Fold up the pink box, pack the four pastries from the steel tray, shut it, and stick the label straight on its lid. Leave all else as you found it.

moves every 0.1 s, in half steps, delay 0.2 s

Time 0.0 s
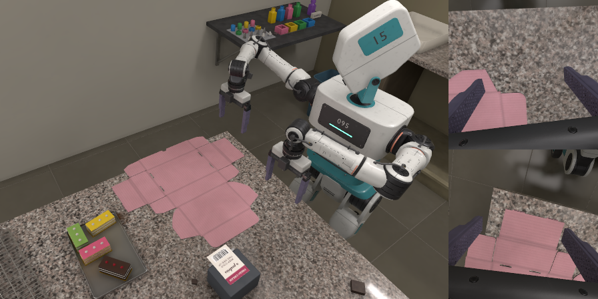C543 R523733553500600500567500426128e547677624 L567732460500600500567500426128e631676423

hold
R500494500 L500494500
R500480500e500482500 L500480500e500482500
R500468500e500468500 L500468500e500466500
R500464500e500462500 L500464500e500462500
R500474500e500472500 L500474500e500472498
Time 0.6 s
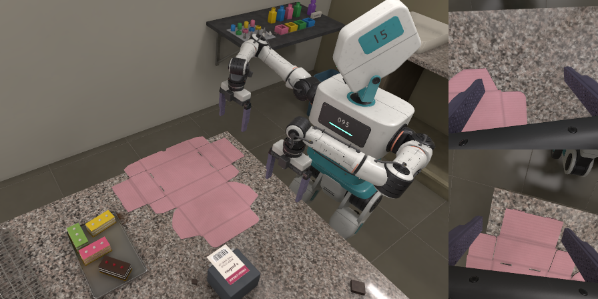C543 R523729553500600500567500426128e547673624 L566727460500600500567500426128e631672423

R500488500 L500488500
hold
hold
hold
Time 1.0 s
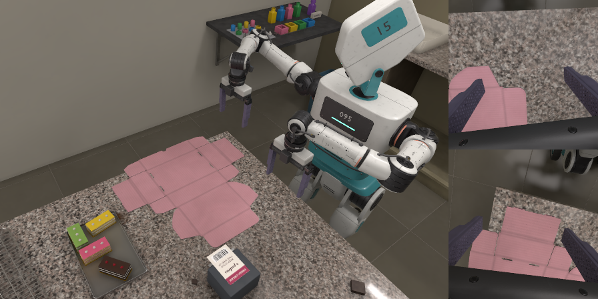C543 R523726553500600500567500426128e547669624 L567724460500600500567500426128e631669423

hold
L522478471493504509488
L544456441485506520477
L553446430481506524500
L553446434481506522465
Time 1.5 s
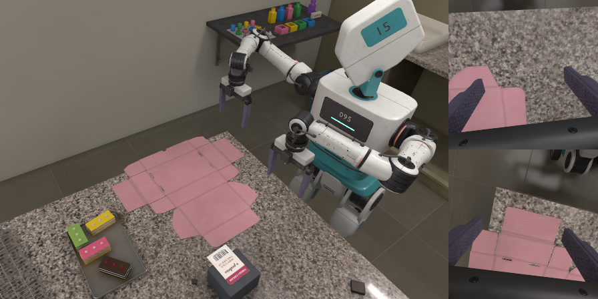C543 R523726553500600500567500426128e547669624 L570721455495600496566500425128e639666418

L551446434481506520500e593478466
L551446432481508522468
L553446434483508522500
L551446434483506520488
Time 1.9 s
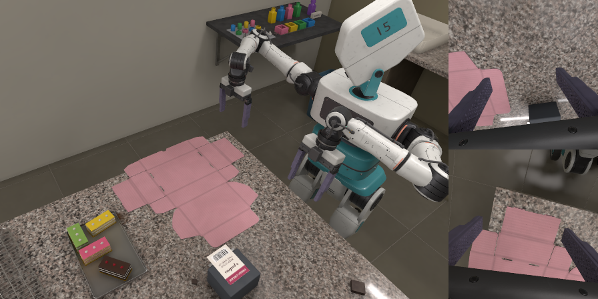C543 R523726553500600500567500426128e547669624 L580710442479596484563501422093e654663411

L551446434481506520500
L548450440481506520500
L529470461488504513500
L510490487
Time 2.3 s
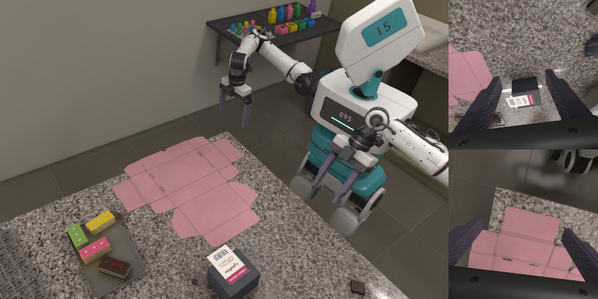C543 R523726553500600500567500426128e547669624 L591698427461588474558501418070e676663406

L498500500
hold
hold
R503500496
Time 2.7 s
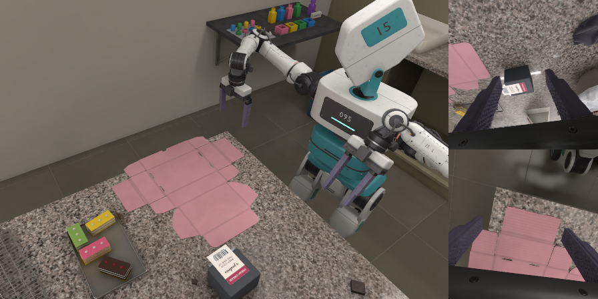C543 R523726553500600500567500426128e547669624 L595694423456584470556500417070e684665406

R503500490496504499500
R507500481490506497500e500506502
R512502471485510494500e503504504
R515500460481514491500e501508504
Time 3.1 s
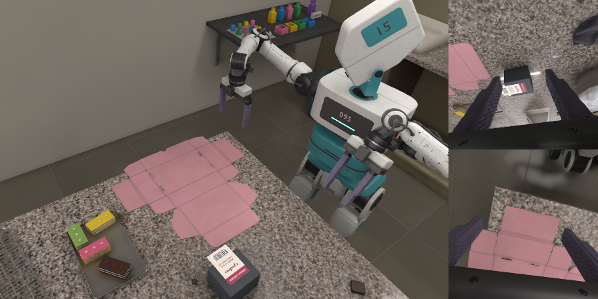C543 R524725551500600498566498425128e547669624 L595694423456585470556500417070e684665406

R521496448477516489500e499512504
R524492439472520486500e501514506
R527486431468524484500e501514504
R532476422464526479500e501518506
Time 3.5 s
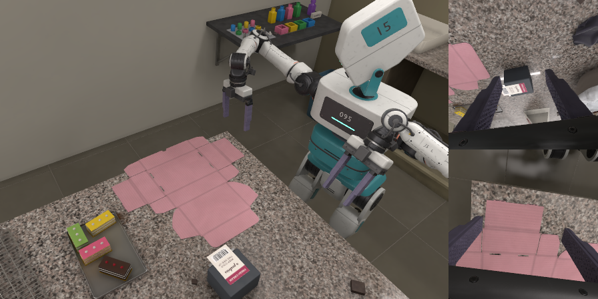C543 R527725544505599485558484420128e547671624 L595694423456585470556500417070e684665406

R535466414461528473500e499522504
R534454408458532468500e499522504
R535442404457536462500e499520504
R535426402455536456500e497522504
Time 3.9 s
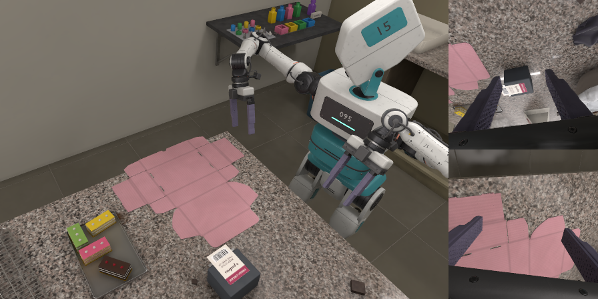C543 R535719524516587454533451419128e547675626 L595694423456585470556500417070e684665406

R533410405454536448500e496526501
R526394411453538439500e494522497
R519382416454536432500e494520497
R510372427455534426500e489516492
